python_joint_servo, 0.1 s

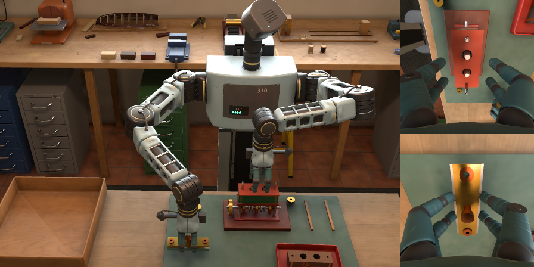R joints 92 35 -100 73 -86 81 37, 570 -208 922, 0 0 -100, -100 -1 0, 35, tips 19 -26 130, 19 26 130, -19 26 130, -19 -26 130. L joints 111 21 -98 102 -72 85 79, 413 15 1041, 1 0 -100, 100 1 1, 66, tips 19 41 131, 19 -41 131, -19 -41 131, -19 41 131. Torso joints 697. Base. Camera 1526 -147 2026, -81 -2 -59, -2 100 0
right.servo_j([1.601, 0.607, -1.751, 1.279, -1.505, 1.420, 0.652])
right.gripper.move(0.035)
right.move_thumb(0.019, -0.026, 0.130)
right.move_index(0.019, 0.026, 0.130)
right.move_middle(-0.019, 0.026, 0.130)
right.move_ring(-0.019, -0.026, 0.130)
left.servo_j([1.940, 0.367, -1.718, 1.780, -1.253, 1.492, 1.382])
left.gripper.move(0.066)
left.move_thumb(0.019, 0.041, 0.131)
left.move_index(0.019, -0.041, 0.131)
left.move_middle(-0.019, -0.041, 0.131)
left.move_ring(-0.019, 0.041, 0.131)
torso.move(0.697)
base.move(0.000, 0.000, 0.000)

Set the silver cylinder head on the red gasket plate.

right.servo_j([1.698, 0.614, -1.710, 1.336, -1.460, 1.530, 0.700])
right.gripper.move(0.020)
right.move_thumb(0.019, -0.002, 0.121)
right.move_index(0.019, -0.012, 0.113)
right.move_middle(-0.019, -0.012, 0.112)
right.move_ring(-0.019, 0.011, 0.113)
left.servo_j([2.018, 0.474, -1.709, 1.897, -1.188, 1.517, 1.504])
left.move_thumb(0.019, 0.042, 0.131)
left.move_index(0.019, -0.042, 0.131)
left.move_middle(-0.019, -0.042, 0.131)
